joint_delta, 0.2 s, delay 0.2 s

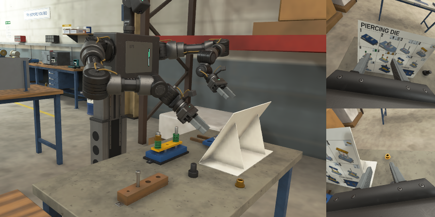R joints 65 40 -78 105 -36 -49 -76, 661 -178 197, 77 21 -61, 27 -96 1, 50. L joints 98 37 -108 128 -69 -57 -8, 583 215 279, 82 -7 -57, -8 -100 0, 60. Torso joints 833. Camera 1187 -1156 506, -59 78 -21, 79 61 4

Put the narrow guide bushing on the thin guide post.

R466406453268693561368500 L499501501500502500497500
